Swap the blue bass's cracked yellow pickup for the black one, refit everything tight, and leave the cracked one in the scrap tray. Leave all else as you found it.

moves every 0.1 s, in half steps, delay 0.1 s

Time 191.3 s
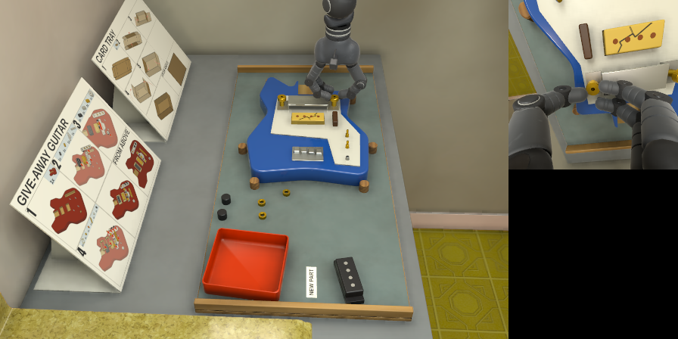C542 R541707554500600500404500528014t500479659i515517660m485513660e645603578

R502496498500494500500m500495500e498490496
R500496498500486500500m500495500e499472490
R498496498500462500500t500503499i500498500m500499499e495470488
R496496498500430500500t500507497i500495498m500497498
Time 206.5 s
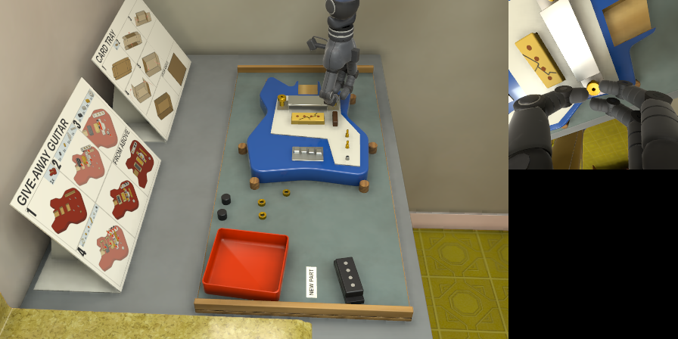C542 R542706552500600500541500591008t500481659i515518661m485505658e643576565

R502498500500492500500t500498500i500502500m500502500e505542524
R500498496500518500500t500496500i500504500m500504500e504550528
R498498494500550500500t500495500i500505500m500505500e504566534
R498496492502578500500m500513501
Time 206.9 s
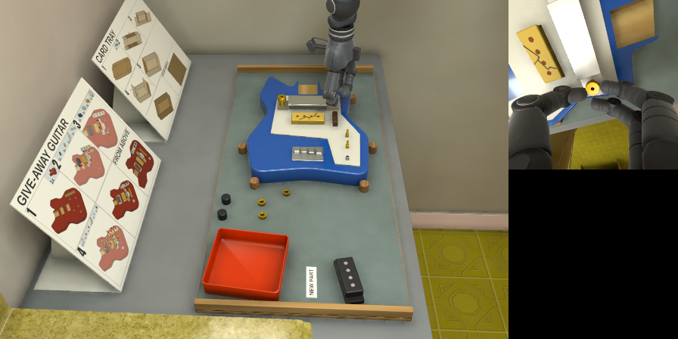C542 R542706552500600500554500584015t500477659i515521661m485508658e645586571

R498498492502592498500t500499500i500501500m500512502
R494496492500596498500t500501500
R494496494500596500500t500502500i500499499
R496498496502594500500m500502501e496520508
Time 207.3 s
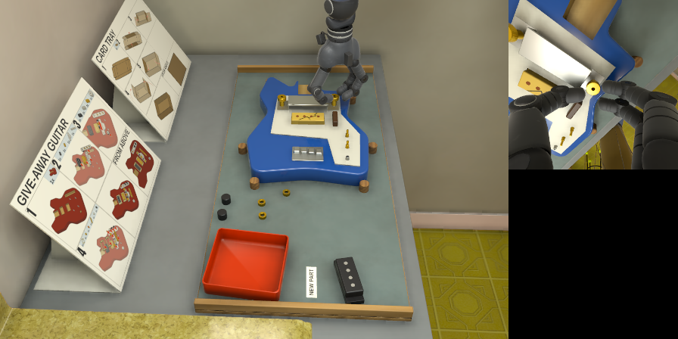C542 R541706551500600500598500520022t500477659i515522660m485520660e644593574

R496496498502590500500e492502500
R496496498500590500500e492500498
R494496498500592500500
R494498500500596500500
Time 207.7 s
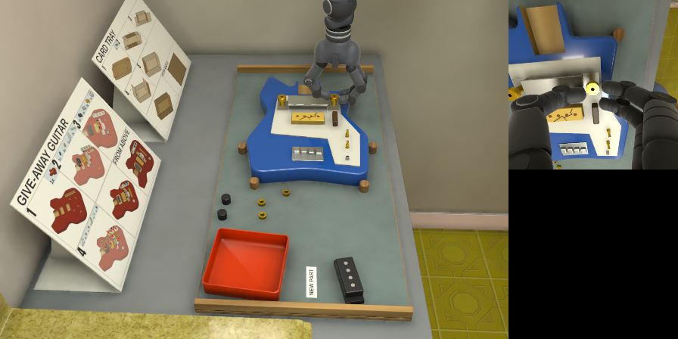C542 R540706551500600500588500453021t500477659i515521660m485520660e643593574

R496498502502596500500e494520506
R498498502502594498500t500501500i500499500m500499500
R498496498500574500500t500505500i500495500m500495500
R498496498500544500500
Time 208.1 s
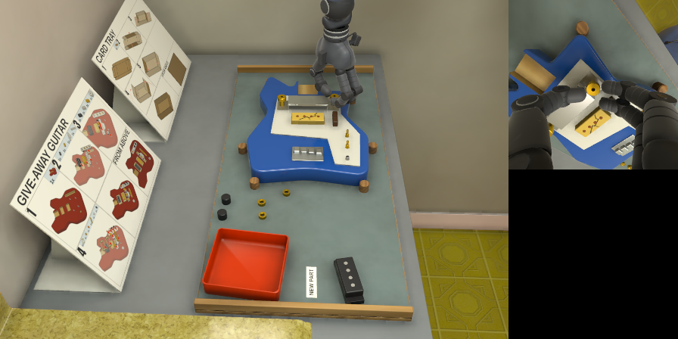C542 R539706551500600500548500412019t500479659i515520660m485519660e643597575

R500496500500520500500t500504500i500495500m500495500e496502500
Rt500498500i500500501m500495500
Ri500501500m500495500
Rm500495500
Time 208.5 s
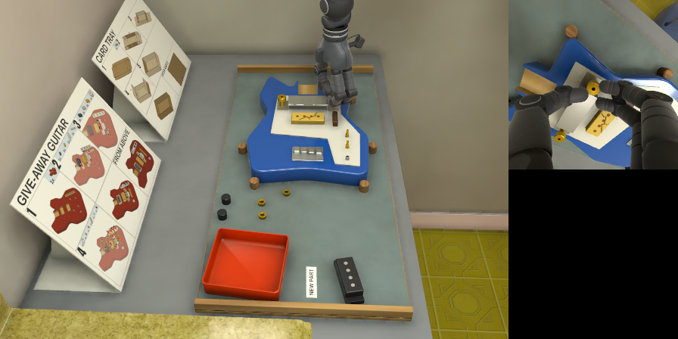C542 R539706552500600500540500409014t500479659i515518660m485512660e643597575

Ri500500499m500495500
Rm500495500
R502496496500490500500t500504499i500497499m500499499
R502496496500476500500t500505500i500497500m500498500
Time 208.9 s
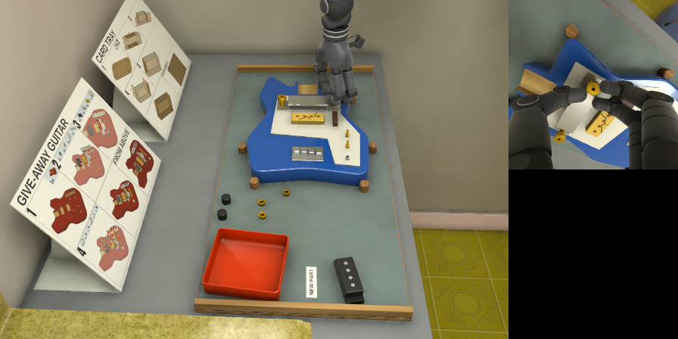C542 R539706552500600499543500410011t500479659i515518660m485508660e643597575

R504496494500448500500t500506500i500496500
R506498494500420500500t500501500i500499500m500499500e500490496
R506498494500406502500t500503497i500497498m500498498
R506498494500404502500t500505496i500495497m500497498e502488496
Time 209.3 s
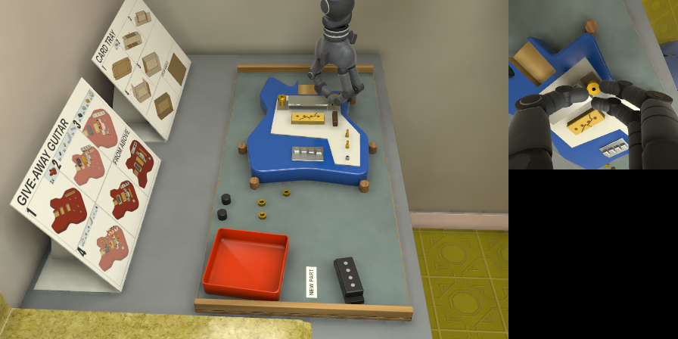C542 R540706551500600500588500452009t500482659i515518660m485507659e643594574

R508498496500404500500t500506496m500497498
R508498496500406500500i500493497m500497499
R508498496500406500500e502486494
R508496498498404500500e502484494
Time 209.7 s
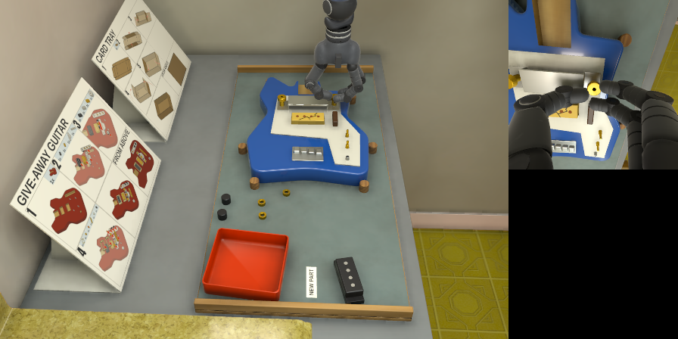C542 R541706551500600500599500512007t500482658i515518660m485504658e644591573

R508496500498404500500m500499500e502486494
R508498500500406502500e502488494
R506498502500406502500e502488494
R506498502500408500500t500505498i500494498
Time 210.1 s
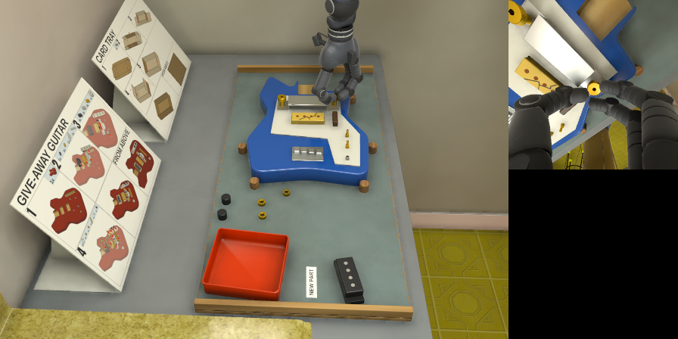C542 R542706551500600500566500575006t500482658i515518660m485503658e645587571

R504498500500434500500t500502499i500498499e500508504
R504498500500462500500t500499500i500501500m500501500e501526514
R502498500500494500500t500497500i500502500m500503500
R500498496500522500500t500496500i500504500m500504500
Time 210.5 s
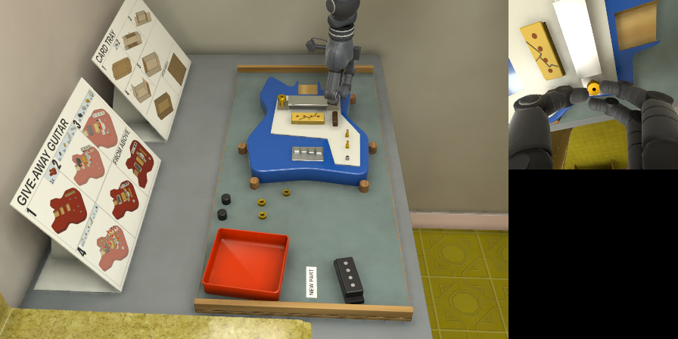C542 R543706552500600500542500591010t500480658i515519660m485504658e645589572

R498496494500554500500t500495500i500505500m500505500
R498496492500580500500t500496500m500514501
R498498494502594500500t500499500i500500499m500514502
R496498494502596498500i500498500e492516504
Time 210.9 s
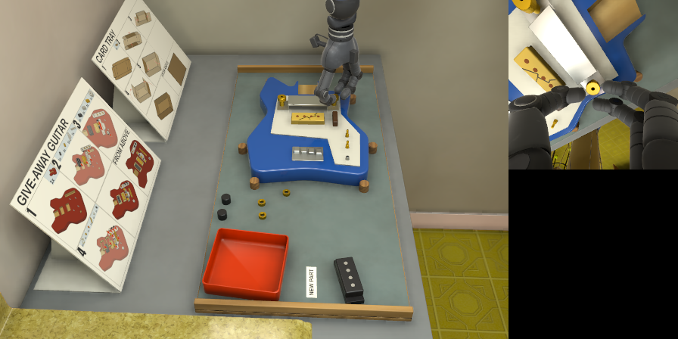C542 R542706551500600500581500559021t500476658i515523660m485515659e645593574

R494496494500592500500e492502498
R494496494500588500500t500501500
R496496496500588500500e494510502
R496498498500592500500
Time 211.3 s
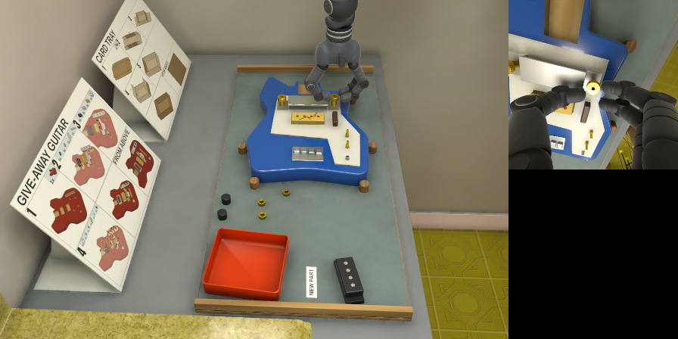C542 R541706550500600500600500494021t500477658i515521660m485520660e644593574

R496496500502596500500
R496496502502600498500e492520506
R494496502500600498500
R496498500500600500500e494514504
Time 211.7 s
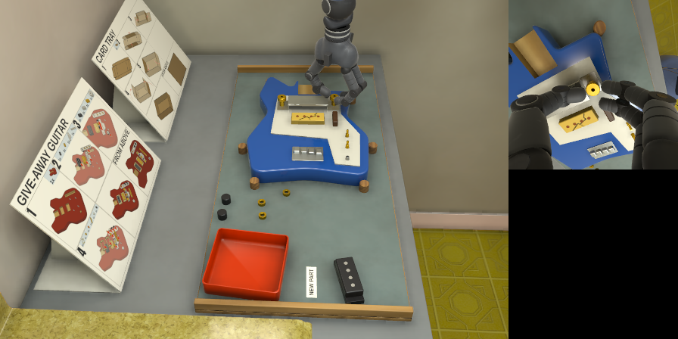C542 R539706551500600499562499422021t500477658i515521660m485520660e643597575

R498498502502598500500
R498496502502598500500
R500498502500600500500
R502498504500598500500e498518506
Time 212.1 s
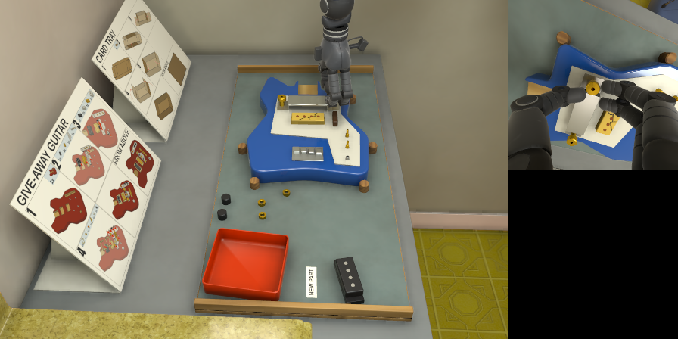C542 R539706552500600500502500400021t500477658i515521660m485520660e643601576

R502496504500596498500t500502500i500498500m500499500
R502496502502574500500t500505500i500495500m500496500e498508502
R502498500502544500500i500495500e498496498
R502496498500518500500t500504500i500495500m500496500
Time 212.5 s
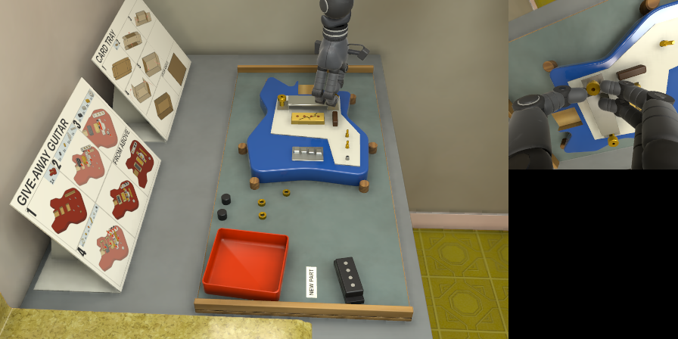C542 R539706553500600500448500414014t500481659i515518661m485517660e643601576

Rt500499500i500500499m500496501
Ri500500499m500496500
Rm500495500
Rm500495500
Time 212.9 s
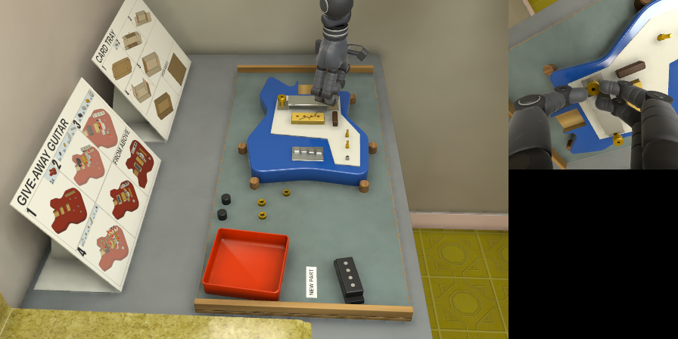C542 R539706553500600500448500414013t500480659i515518660m485512660e643601576

R500496498500494500500m500495500e496488494
R500496496500482500500m500495500e495472488
R500494494500456500500t500503499i500498499m500500499e495472488
R500496492500424500500t500505498i500496499m500499499
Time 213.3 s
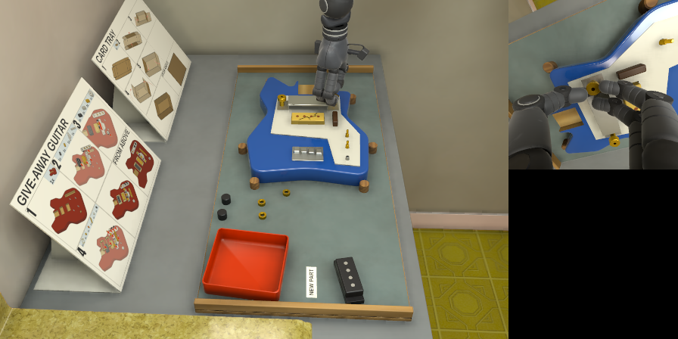C542 R539706553500600500463500407010t500480659i515518660m485508660e642596574

R500496492500406502500t500505498e496484492
R502498492500402502500t500505498i500495498m500498499e498484492
R504496492500404500500t500506498e498500500
R504498492500406500500i500493498m500498499e498506502
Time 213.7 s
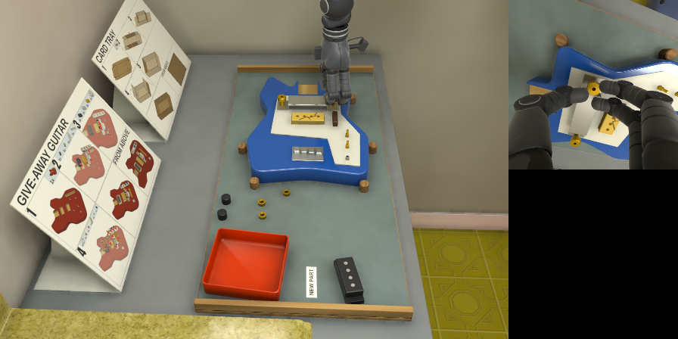C542 R539706552500600500541500409008t500482659i515518661m485507659e642593573

R504498492498408500500t500506497i500493497m500498499e500500500
R506498492500406500500e500490496
R506498492500402502500e500486494
R508498494500402502500e502486494
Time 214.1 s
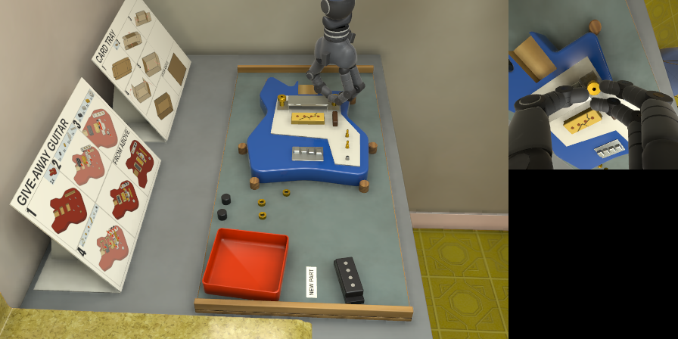C542 R540706551500600500587500451008t500482659i515518661m485506658e643590572

R508498496498402500500e502488494
R508498498500402500500e500488494
R508498498500402500500e502486494
R508498498500402500500e502484494
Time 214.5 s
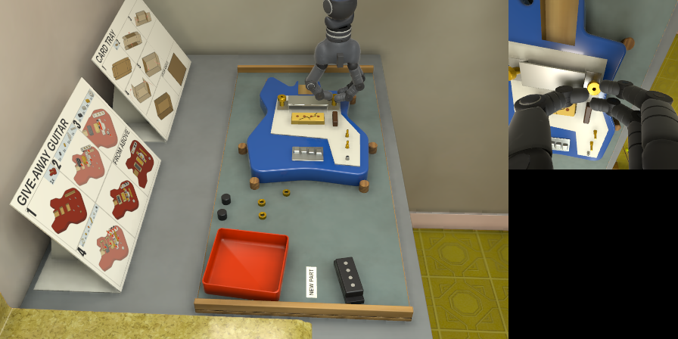C542 R541706551500600500595500531008t500482659i515518661m485506658e643586570

R508496500498404500500e502484494
R508494502498406500500e502484492
R506492502500406502500e501482490
R506492502500420502500e498494496
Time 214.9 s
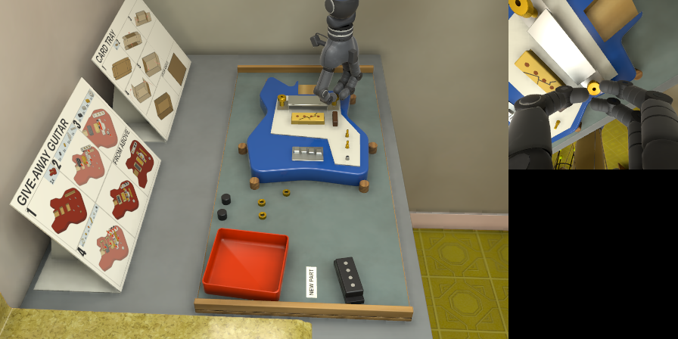C542 R542705551500600500552500585008t500482659i515518661m485506658e644581568

R504494500500448500500e501516510
R502496500500474500500e499528514
R500498500500490500500
R500496498
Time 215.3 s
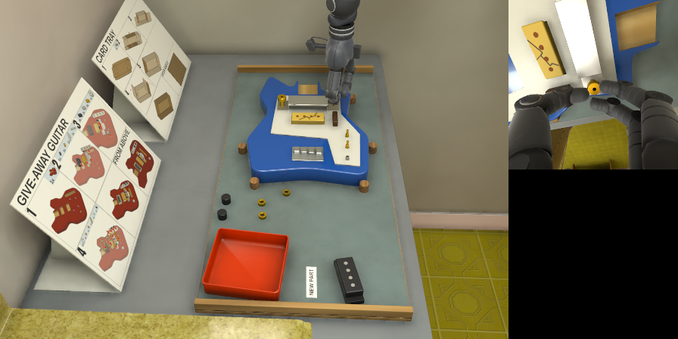C542 R542705552500600500536500593007t500482659i515518661m485506658e645584570

Rt500505498i500492496
hold
R502486496e500508504
R500468496t500506497i500490495m500499500e505516510
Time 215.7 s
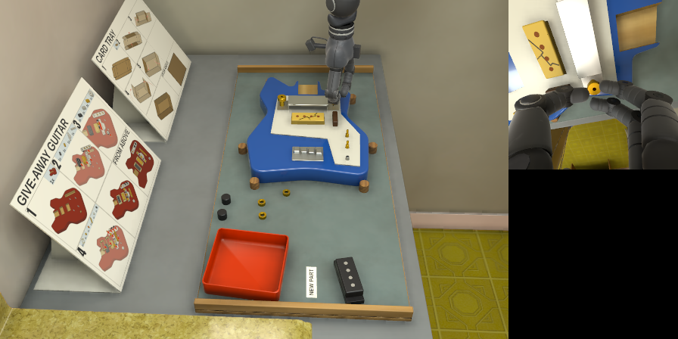C542 R543704552500600500536500593007t500482659i515518661m485506658e645584570

R495460480500510500500e498514506
R485468449500526500500
R472480422502536500500
R467490408502544498500
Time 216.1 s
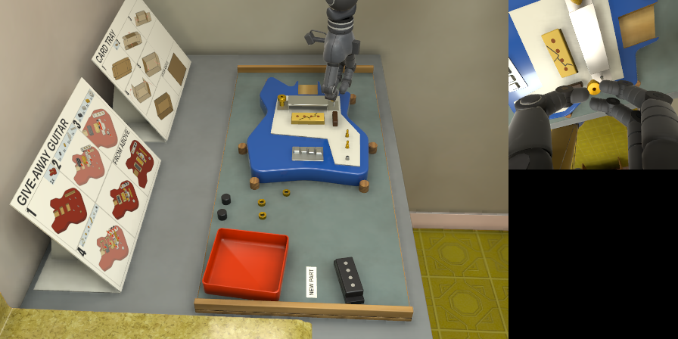C542 R538698540500600500554500584007t500482659i515518661m485505658e641584569

R467496404500548498500
R467498404500548500500e441500475
R469496404500548502500e444486467
R469494404500548500500e442486463
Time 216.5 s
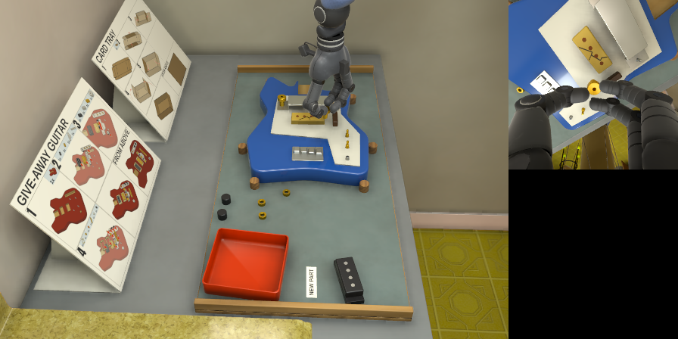C542 R531698520500600501581499559007t500482659i515518661m485505658e628582562

R468494402498548500500e440496465
R467498404498548500500e440506467
R467498404500548500500e438508466
R467498404500548500500e438510464
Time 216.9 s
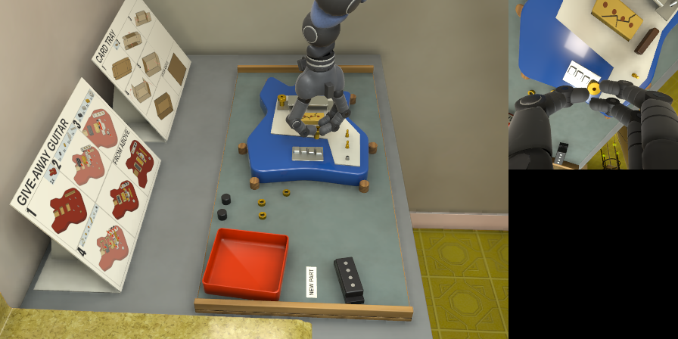C542 R523698499501600500597499526007t500482659i515518661m485505658e614581553

R467500404500548502500e438510460
R469506406500546502500
R474522422500538500500
R485548453500524500500
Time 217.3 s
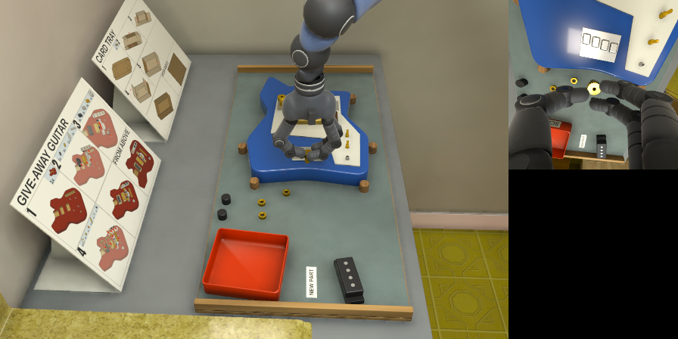C542 R516702481500600501600500496007t500482659i515518661m485505658e600584545

R493562478498512502500
R500560492e482538507
R502548498
R502534498
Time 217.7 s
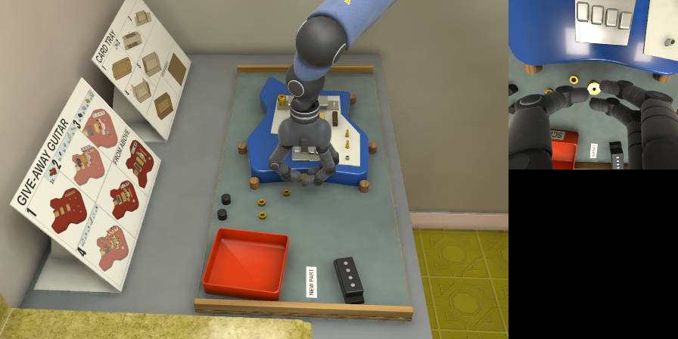C542 R516713480500600500600500492007t500482659i515518661m485505658e595591545

R502522498
hold
R502498498
hold
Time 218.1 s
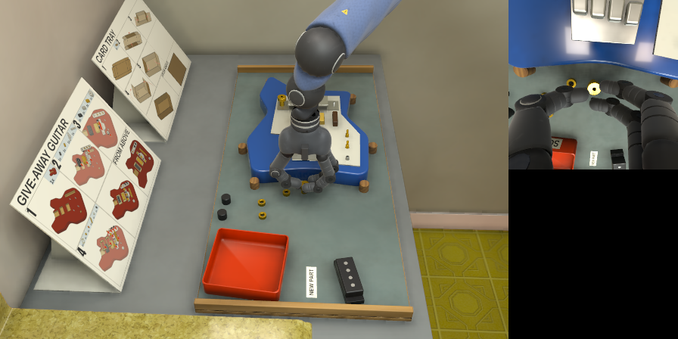C542 R516716480500600499600500492007t500482659i515518661m485505658e595593545

hold
R500500498t500505498
R500504498i500491495
R502506498t500504498m500501500
